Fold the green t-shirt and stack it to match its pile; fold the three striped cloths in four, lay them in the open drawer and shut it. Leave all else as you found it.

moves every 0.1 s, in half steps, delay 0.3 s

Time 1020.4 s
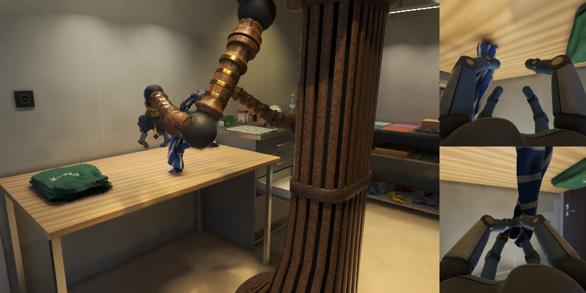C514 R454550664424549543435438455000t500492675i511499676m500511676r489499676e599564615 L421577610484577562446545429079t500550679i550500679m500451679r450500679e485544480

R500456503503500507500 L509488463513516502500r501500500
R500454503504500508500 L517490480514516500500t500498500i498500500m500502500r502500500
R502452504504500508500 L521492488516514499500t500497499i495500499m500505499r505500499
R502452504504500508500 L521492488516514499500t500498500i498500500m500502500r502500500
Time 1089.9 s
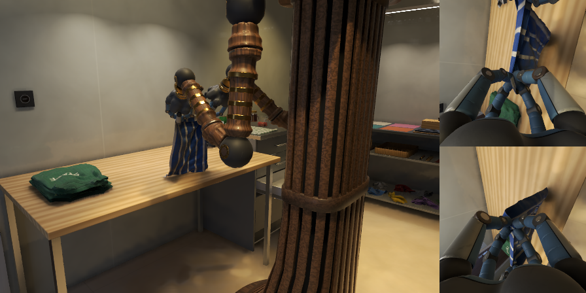C514 R486553647453575547488547413011t500484674i512501672m499515673r486497673e599564592 L454553613481566573598519509001t500513676i509500672m498492672r490505674e516564490

B474501500
R498502503500498500500 B487500500
hold
hold
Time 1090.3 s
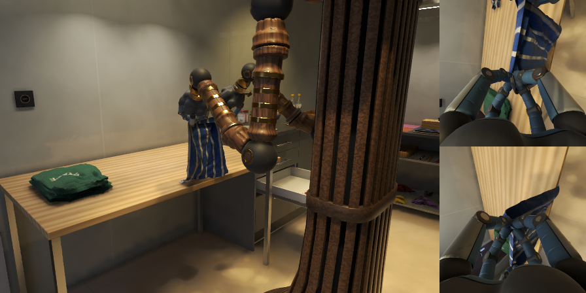C514 R502553632452574547488548413011t500484674i512501672m499515673r486497673e614564577 L469552598480565573598519509001t500513676i509500672m498492672r490505674e531564475

hold
hold
R507494493
hold
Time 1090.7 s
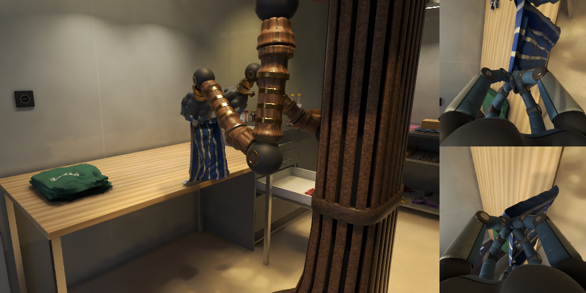C514 R503553630452574547489547413011t500484674i512501672m499515673r486497673e616564575 L471553596481566573598519509001t500513676i509500672m498492672r490505674e533564473

hold
hold
hold
hold
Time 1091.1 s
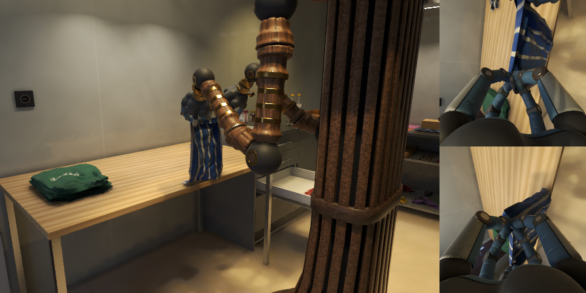C514 R504553630452574547489547413011t500484674i512501672m499515673r486497673e617564575 L471553596481566573598519509001t500513676i509500672m498492672r490505674e533564472

hold
hold
hold
hold
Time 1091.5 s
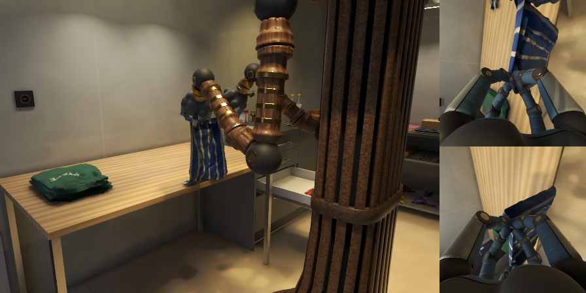C514 R503553630452574547489547413011t500484674i512501672m499515673r486497673e616564575 L471553596481566573598519509001t500513676i509500672m498492672r490505674e533564473

hold
hold
hold
R515506486497500498500 L515506486497500498500
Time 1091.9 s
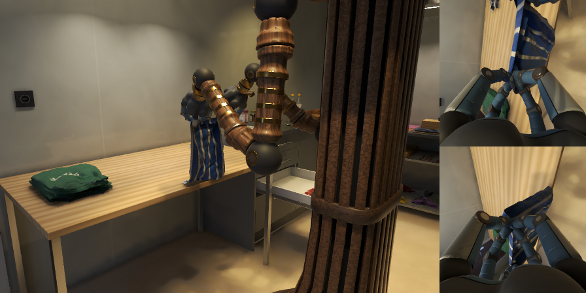C514 R504553630452574547489547413011t500484674i512501672m499515673r486497673e617564575 L471553596481566573598519509001t500513676i509500672m498492672r490505674e533564473

R527512475495500494500 L527512475493502495500
R532514472495500494500 L530514472495502494500
R531516473495500494500 L529516474495500494500
R519524484493500495500 L519524484493502493500
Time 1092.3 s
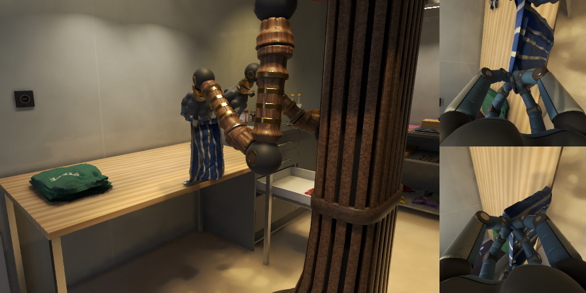C514 R505554629453575546489547412011t500484674i512501672m499515673r486497673e617565575 L472554595481567572598518509001t500513676i509500672m498492672r490505674e534564471

R507532493493500493500 L507532493493502493500
R503536500493500493500 L503536500493502495500
R503536500493500493500 L503536500493502495500
R505534496495500494500 L505534496493502493500
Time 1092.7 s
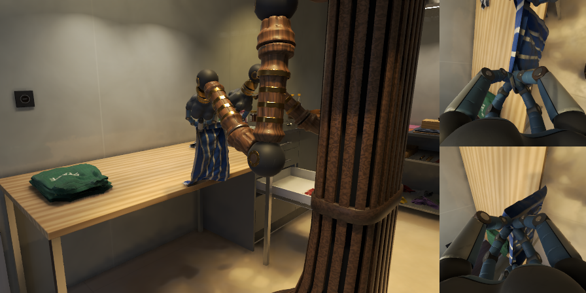C514 R510558623456579543491543410011t500484674i512501672m499515673r486497673e622565573 L478558590485571569599514507001t500513676i509500672m498492672r490505674e534563465

R505530496493500495500 L505530493495502494500
R504518498 L505518496497500498500
hold
R503500500
